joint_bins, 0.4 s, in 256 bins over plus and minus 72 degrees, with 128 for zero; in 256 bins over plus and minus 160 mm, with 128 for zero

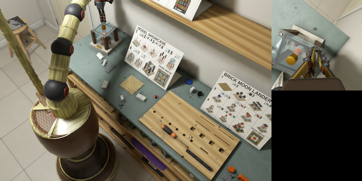R joints -40 52 10 42 0 76 -96, 654 521 190, 0 0 -100, 70 72 0, 8. Torso joints 212. Base. Camera -54 -830 1298, 35 47 -81, 79 -61 -1

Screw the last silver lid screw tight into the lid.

128 126 129 130 128 127 219 0 128 128 128 128
